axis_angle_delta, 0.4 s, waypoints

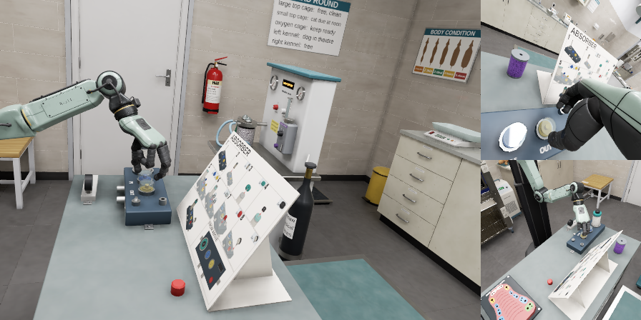R 561 304 122, 1 0 -100, 100 -8 1, 54, tips 19 20 149, 31 92 150, 8 93 149, -13 48 79. Base. Camera 1038 -528 524, -23 92 -33, 95 29 15

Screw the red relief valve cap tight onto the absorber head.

position: 9.2 -10.5 -1.6; rotation: 0.01 0.43 -0.90 1.0; gripper: 5.4; thumb: 0.0 0.0 0.0; index: 0.0 0.0 0.0; middle: 0.0 0.0 0.0; ring: 0.0 0.0 0.0
base: 0.0 0.0 0.0
